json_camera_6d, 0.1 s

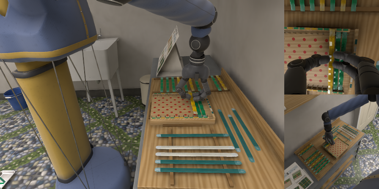R 228 18 876, 4 83 55, 99 3 -11, 7, tips 0 -16 159, 15 13 160, -15 13 161. Base. Camera 499, -9 -88 -46
{"arm": {"position": [0.228, 0.018, 0.876], "rotation": [0.112, -0.554, 0.825, 0.993, 0.033, -0.113], "gripper": 0.007, "thumb": [0.000, -0.016, 0.159], "index": [0.015, 0.013, 0.160], "middle": [-0.015, 0.013, 0.161]}, "base": [0.000, 0.000, 0.000]}

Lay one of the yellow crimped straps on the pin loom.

{"arm": {"position": [0.228, 0.027, 0.878], "rotation": [0.116, -0.546, 0.830, 0.993, 0.040, -0.113], "gripper": 0.000, "thumb": [0.000, -0.010, 0.156], "index": [0.015, 0.011, 0.158], "middle": [-0.015, 0.008, 0.158]}, "base": [0.000, 0.000, 0.000]}
